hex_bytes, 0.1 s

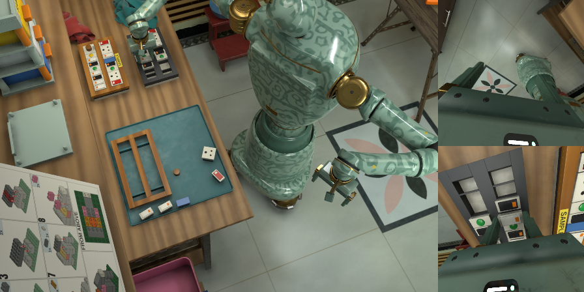R -310 1386 1152, 0 100 1, -93 0 -36, 48. L 373 1228 475, 0 100 0, -72 0 70, 110. Base. Camera 2214, 1 89 46, 100 -1 0

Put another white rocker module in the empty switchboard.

800800800800800800AA6800800800800800800000800800800
